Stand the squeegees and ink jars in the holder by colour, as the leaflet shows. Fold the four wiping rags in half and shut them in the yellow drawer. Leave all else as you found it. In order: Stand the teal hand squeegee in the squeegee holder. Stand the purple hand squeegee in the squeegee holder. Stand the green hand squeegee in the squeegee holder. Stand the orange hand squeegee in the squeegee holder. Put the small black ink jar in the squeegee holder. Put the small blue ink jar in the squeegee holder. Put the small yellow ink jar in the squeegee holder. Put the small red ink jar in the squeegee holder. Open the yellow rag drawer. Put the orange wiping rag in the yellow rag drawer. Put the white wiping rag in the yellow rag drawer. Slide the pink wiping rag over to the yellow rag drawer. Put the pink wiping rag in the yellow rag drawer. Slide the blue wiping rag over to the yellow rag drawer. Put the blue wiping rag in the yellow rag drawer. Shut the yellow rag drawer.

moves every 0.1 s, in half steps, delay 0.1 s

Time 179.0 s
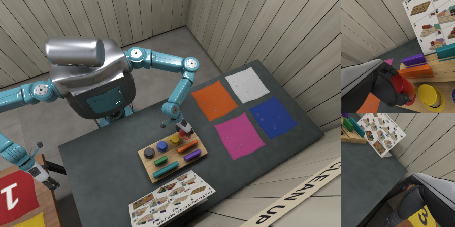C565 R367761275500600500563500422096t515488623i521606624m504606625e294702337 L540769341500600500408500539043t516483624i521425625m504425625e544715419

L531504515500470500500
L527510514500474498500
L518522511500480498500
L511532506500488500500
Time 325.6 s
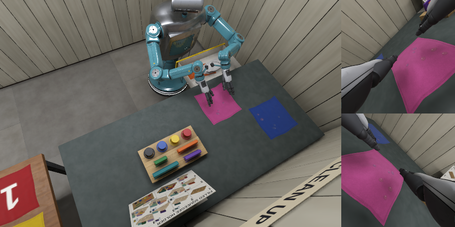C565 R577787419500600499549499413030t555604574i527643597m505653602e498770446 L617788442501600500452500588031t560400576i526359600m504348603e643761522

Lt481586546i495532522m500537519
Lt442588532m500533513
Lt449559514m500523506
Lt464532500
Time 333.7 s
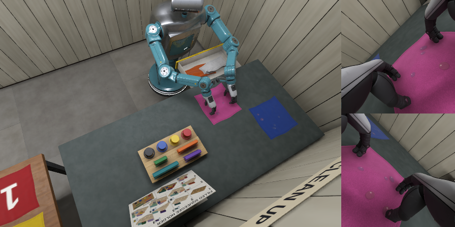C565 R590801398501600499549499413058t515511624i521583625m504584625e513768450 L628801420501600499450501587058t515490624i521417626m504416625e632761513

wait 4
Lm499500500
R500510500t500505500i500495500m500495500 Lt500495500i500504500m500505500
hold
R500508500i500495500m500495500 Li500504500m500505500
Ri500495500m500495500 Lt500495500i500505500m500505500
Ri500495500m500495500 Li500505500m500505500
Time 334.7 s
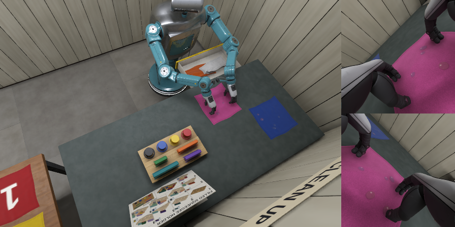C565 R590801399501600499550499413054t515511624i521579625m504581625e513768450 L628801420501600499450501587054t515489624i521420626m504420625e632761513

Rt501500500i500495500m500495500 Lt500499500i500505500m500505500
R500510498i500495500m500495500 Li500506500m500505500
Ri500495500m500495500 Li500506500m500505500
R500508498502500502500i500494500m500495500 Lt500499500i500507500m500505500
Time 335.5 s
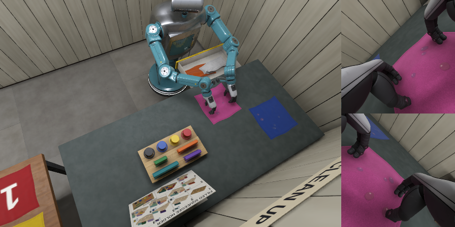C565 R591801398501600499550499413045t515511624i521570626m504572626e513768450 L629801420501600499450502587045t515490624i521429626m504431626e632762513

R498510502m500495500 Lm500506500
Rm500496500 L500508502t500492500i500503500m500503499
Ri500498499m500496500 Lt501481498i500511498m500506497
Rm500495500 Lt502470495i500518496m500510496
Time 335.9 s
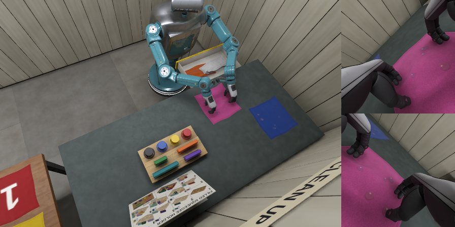C565 R590801398501600499550499413042t515511624i521571626m504566625e513768450 L629801420501600498450502587043t515489624i521429625m504433626e632762513

Ri500499500m500495500 Lt502468493i500518495m500510497
R500510500m500495500 L502508498t502474493i500514496m500509498
Rt500503500m500499500 L502506498t501485495i499510497m500509499
Rt501515499i500494499m500496499 L500504500t501489496i499509497m500508499
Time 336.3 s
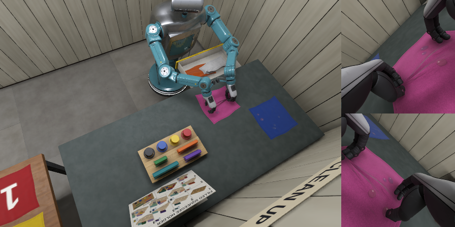C565 R590801398501600499550499413039t515511624i521569625m504562625e513768450 L629802420501600499450501587001t517462620i521447621m504444622e632762513

Rt501526496i499487496m500493497 L500506500t501487496i499511497m501507499
R498510500t502532492i499481494m500489495 L500508500t501486495i500512496m501507498
Rt502530492i499484495m500490496 L500510500t501484494i500513495m501507498
Rt502519494i500489497m500492498 Lt501482493i499515494m500508497
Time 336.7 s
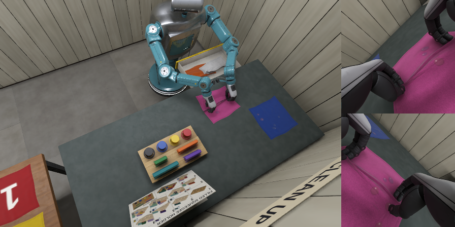C565 R590802399500600500550500413011t516530622i520557622m504556623e513768450 L628802420501600498450502587000t517462621i521448623m505450623e632762513

Ri500492498m500493499
R500508500t501512496i500490497m501493499 Lt501481493i498515494m500507497
R500510500t501514495i500489496m501493498 Li500516493m501507497
Rt501515495i499488496m501493498 L502510502t502480492i501517493m501508497
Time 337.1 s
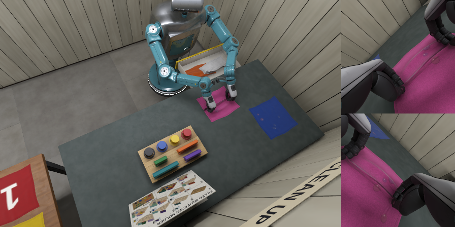C565 R590802398501600499550499413000t517539620i521553622m504549622e513768450 L628802420501600498450502587000t516463622i519448623m504452623e632762513

Rt501516494i499487496m500492498 Lt502479492
Rt501517493i499486495m500491497
Rt501518493i500485495m500491497 Lt501478491i501517493m499509496
R498510500t501520492i499485494m501491496
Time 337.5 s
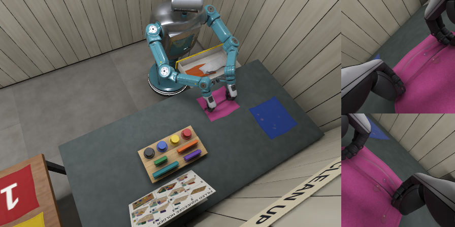C565 R590801398501600499550499413000t517538621i521552623m504547623e513768450 L629801420501600498450502587000t517463622i518449624m506453624e632762513

Rt500521492i497484493 Li500518492
Ri496484493 L498510502t500477491i498518492m500508496
hold
Rt499521491 L498512500t500476490i497519491
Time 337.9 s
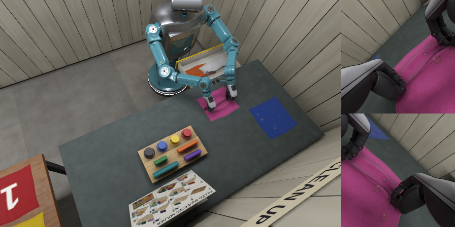C565 R590801398501600499550499413000t520539622i526551624m505543623e513768450 L629801420501600498450502587000t519463623i522449625m505457623e632762513

Rt499522491 Lt500475490i497520491
hold
Lt500475489
Ri494483492 Lt500474488i498521490
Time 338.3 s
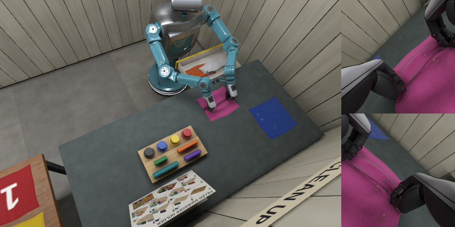C565 R590801398501600499550499413000t520539623i526551625m505543623e513768450 L629801420501600498450502587000t518463624i521450626m504458623e632762513

hold
R498510500i495482492 L500512502
R498510498i499481491 L500510502
R498506498 L500504502
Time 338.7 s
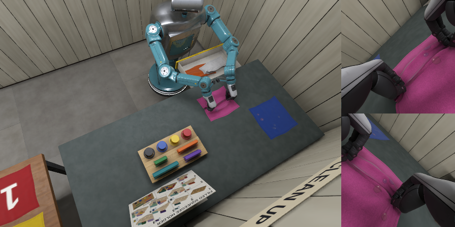C565 R591801399501600499550499413000t518540623i519553625m505543623e513768450 L629801420501600498450502587000t518463624i521450626m504458623e632762513

R498500498t500522490i499481491 L500498502
R498492500 L500492500
R498486500 L498486500
R500480500 L498480500
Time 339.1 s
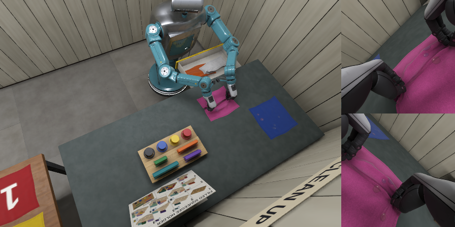C565 R590800398500600500550500413000t518539623i520552625m505542623e513767450 L629800420501600499450501587000t518463624i521450626m504458623e632761513

R502476500 L500478500
R502474502 L500474500
R500470502 L500468500
R498462502 L498462500
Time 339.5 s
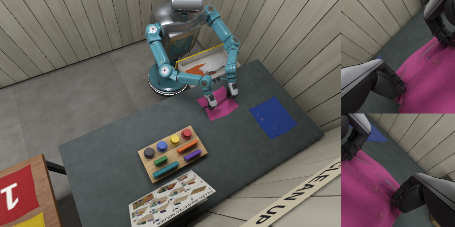C565 R590795399500600500550500413000t518539623i520552625m505542623e514765449 L628795420501600499450501587000t518463624i521450626m504458623e632759513

R500458502 L498460502
R500460502 L498460502
R500458502 L500458502
R499458504 L500458502
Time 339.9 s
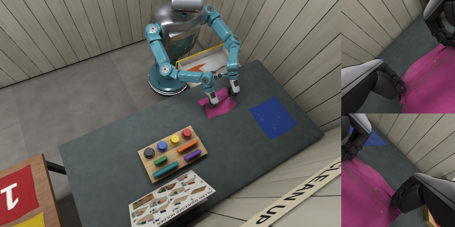C565 R590787399500600500550499413000t518539623i520552625m505542623e515761449 L628787421501600499450501587000t518463624i521450626m504458623e632755512

R499456506 L501456506
R502454510 L502454510
R502452514498500500500 L502454512500502500500
R503452520 L503452516e511472506
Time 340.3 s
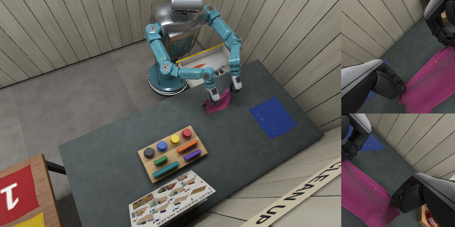C565 R590777400500600500549500413000t518539623i520552625m505542623e516756448 L628777422501600499450501587000t518463624i521450626m504458623e633750512

R503454520500502500500 L505454517502502500500e511470508
R503460520 L505458517
R503468516 L502468514
R502480510 L502480510500500502500
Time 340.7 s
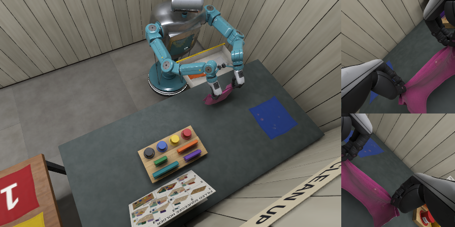C565 R591767404500600499549499413000t518539623i520552625m505542623e517751449 L629767425501600499451501587000t518463624i521450626m504458623e635745513

R501490506 L501488506
R500496502
hold
hold
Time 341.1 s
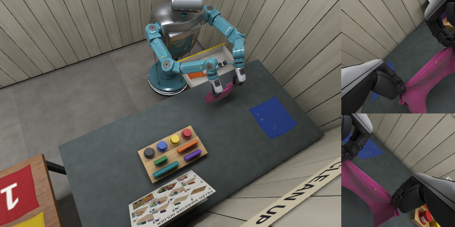C565 R591764406500600499549499413000t518539623i520552625m505542623e518750449 L629764427500600499451501587000t518463624i521450626m504458623e636743514

hold
hold
hold
hold
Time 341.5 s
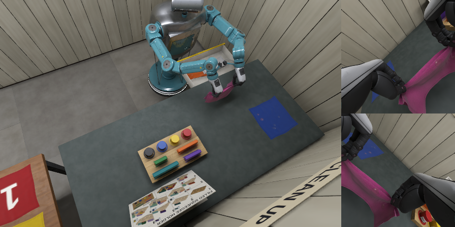C565 R591764406500600499549499413000t518539623i520552625m505542623e518749449 L629764427500600499451501587000t518463624i521450626m504458623e636743514

hold
hold
hold
hold
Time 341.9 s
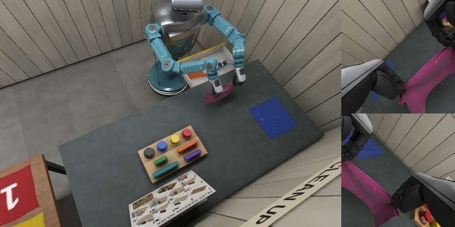C565 R591764406500600499549499413000t518539623i520552625m505542623e518750449 L629764427500600500451501587000t518463624i521450626m504458623e636743514

hold
hold
hold
hold
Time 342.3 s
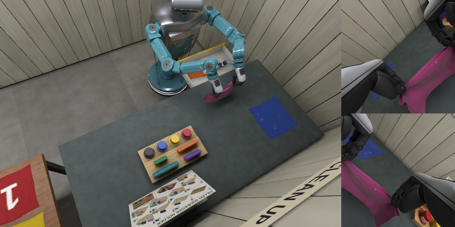C565 R591764406500600499549499413000t518539623i520552625m505542623e518750449 L629764427500600500451501587000t518463624i521450626m504458623e636743514

hold
hold
hold
hold
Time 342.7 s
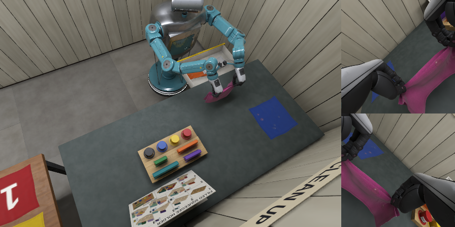C565 R591764406500600499549499413000t518539623i520552625m505542623e518750449 L629764427500600500451501587000t518463624i521450626m504458623e636743514

hold
hold
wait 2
B499500500
B494502500
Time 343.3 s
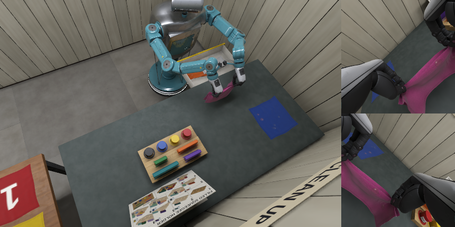C565 R591764406500600499549499413000t518539623i520552625m505542623e518750449 L629764427500600500451501587000t518463624i521450626m504458623e636743514

B484504500
B472507500
R499496504498500500500 B461510500
B452513500
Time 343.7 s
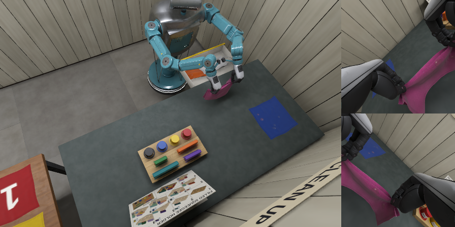C565 R589765414500600499549499413000t518539623i520552625m505542623e516750455 L627765435500600500451500587000t518463624i521450626m504458623e634743520

B446515501
B441515501
B440515500
B441515500
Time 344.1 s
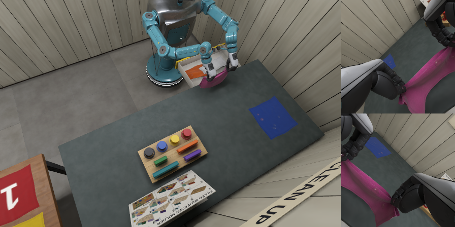C565 R583764439500600499549499413000t518539623i520552625m505542623e510750479 L621764460500600500451500587000t518463624i521450626m504458623e628743544

B444515501
B450514501
B458511500
B467508500
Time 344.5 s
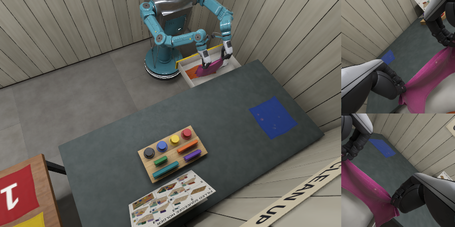C565 R577764464500600498549498413000t518539623i520552625m505542623e504750504 L615764485500600499451501587000t518463624i521450626m504458623e622743570

B479505500
B491503500
hold
hold
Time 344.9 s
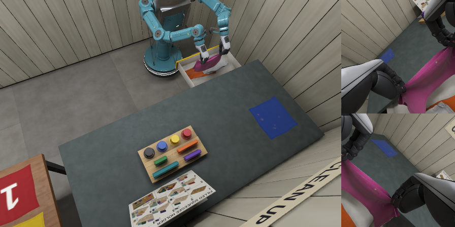C565 R575764472500600498549498413000t518539623i520552625m505542623e502750514 L613764493500600499451501587000t518463624i521450626m504458623e619744580

hold
hold
hold
hold
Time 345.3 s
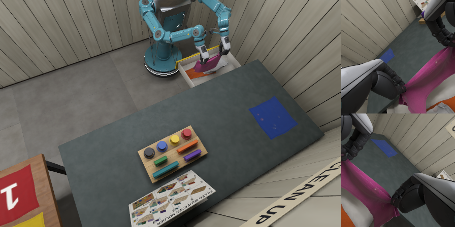C565 R575764471500600498549499413000t518539623i520552625m505542623e502750514 L613764492500600499451501587000t518463624i521450626m504458623e619743579

hold
R497502507 L497502507
R494506513 L494506513
R488512524 L490512524
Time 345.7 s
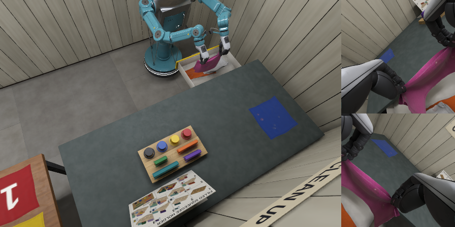C565 R575765472500600498549499413000t518539623i520552625m505542623e502750514 L613765493500600499451501587000t518463624i521450626m504458623e620744580

R483518535e474520490 L485518535
R479524546502500500500e466518487 L481524546
R476528553504502501500e466526491 L478528552
R476534553e473534494 L476534553
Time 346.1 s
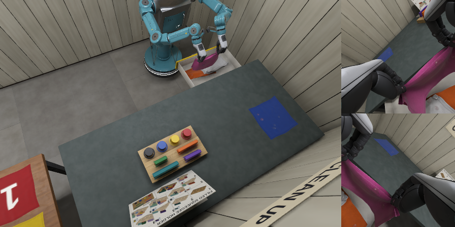C565 R571769480500600499549499413000t518539623i520552625m505542623e496754512 L609769501500600499451501587000t518463624i521450626m504458623e625748584

R478538550e475536498 L478538550502502502500
R477544546 L479542546
R479546544 L479544544
R480550542 L480548542
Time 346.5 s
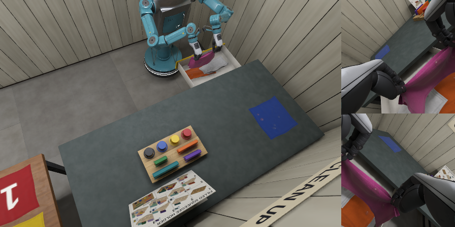C565 R566777491500600500548500412000t518539623i520552625m505542623e490762511 L605777512500600499452501588000t518463624i521450626m504458623e630755590

R480548538 L482550539
R481546535 L481546535
R485544531 L483544531
R488540524 L486540525
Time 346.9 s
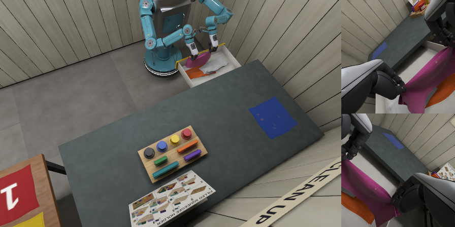C565 R562788499500600500548500412000t518539623i520552625m505542623e485770513 L600787520500600499452500588000t518463624i521450626m504458623e633762595

R489538520 L491536520
R492534513 L492534515
R495532507 L495532509e504510510
R498530502 L498530502
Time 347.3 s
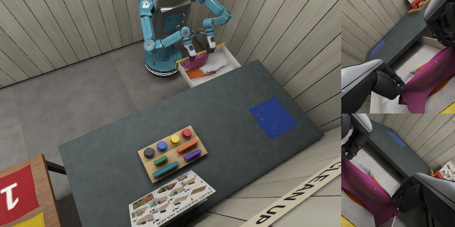C565 R560795503500600500548500412000t518539623i520552625m505542623e482776514 L598795524500600500452500588000t518463624i521450626m504458623e633768598

R502526498 L502526498
R505524493 L503526493
R506524489 L507524491
R508522485 L508520487
